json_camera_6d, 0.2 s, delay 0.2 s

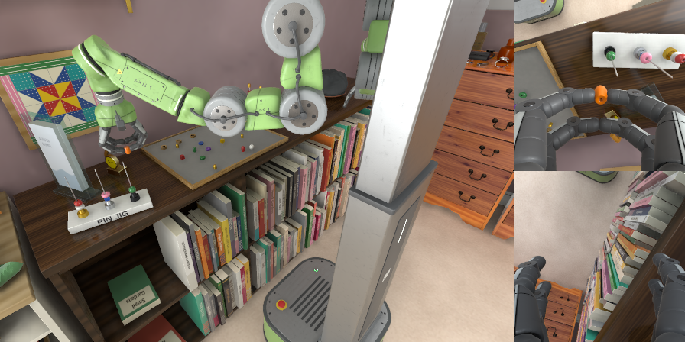R 482 -301 1271, 3 83 55, -93 -18 32, 126, tips 18 -74 147, 18 74 147, -18 74 147, -18 -74 147. L -366 -65 786, -5 74 68, -87 29 -39, 9, tips 18 14 131, 18 -12 131, -18 -7 128, -18 7 128. Base. Camera 549, -3 -83 -55
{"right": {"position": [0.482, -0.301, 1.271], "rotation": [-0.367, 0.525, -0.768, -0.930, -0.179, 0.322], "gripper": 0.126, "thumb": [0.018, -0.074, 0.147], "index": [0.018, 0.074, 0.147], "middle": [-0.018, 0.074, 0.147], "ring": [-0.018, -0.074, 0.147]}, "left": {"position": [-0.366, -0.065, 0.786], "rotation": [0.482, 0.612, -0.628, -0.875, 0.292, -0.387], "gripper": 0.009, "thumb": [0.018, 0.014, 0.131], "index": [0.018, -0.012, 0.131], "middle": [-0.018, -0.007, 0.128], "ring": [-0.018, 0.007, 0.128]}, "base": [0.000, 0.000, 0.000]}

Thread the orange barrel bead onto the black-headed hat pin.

{"right": {"position": [0.482, -0.301, 1.270], "rotation": [-0.367, 0.525, -0.768, -0.930, -0.179, 0.322], "gripper": 0.126, "thumb": [0.018, -0.074, 0.147], "index": [0.018, 0.074, 0.147], "middle": [-0.018, 0.074, 0.147], "ring": [-0.018, -0.074, 0.147]}, "left": {"position": [-0.382, -0.049, 0.773], "rotation": [0.484, 0.610, -0.627, -0.873, 0.286, -0.395], "gripper": 0.000, "thumb": [0.018, 0.010, 0.128], "index": [0.018, -0.005, 0.127], "middle": [-0.018, -0.005, 0.127], "ring": [-0.018, 0.005, 0.127]}, "base": [0.000, 0.000, 0.000]}
